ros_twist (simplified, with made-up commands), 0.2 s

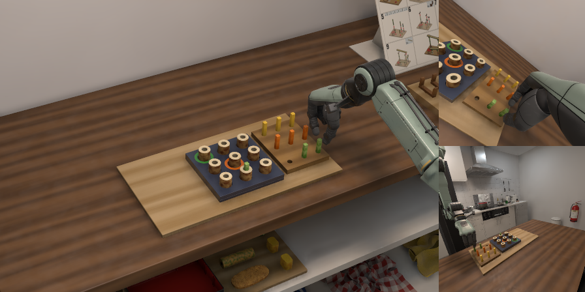R 526 26 84, -1 0 -100, 100 -2 -1, 9, tips 19 36 149, 21 76 151, 8 52 89, -13 48 79. Camera -551 975 1174, 66 -41 -63, -50 -87 3

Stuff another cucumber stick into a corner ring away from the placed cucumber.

twist: {linear: {x: -0.001, y: 0.002, z: -0.051}, angular: {x: 0.00, y: 0.00, z: 0.00}}
gripper: {position: 0.000}
thumb: {thumb_x: -0.001, thumb_y: 0.015, thumb_z: 0.000}
index: {index_x: 0.002, index_y: -0.017, index_z: 0.000}
middle: {middle_x: 0.000, middle_y: 0.000, middle_z: 0.000}
ring: {ring_x: 0.000, ring_y: 0.000, ring_z: 0.000}
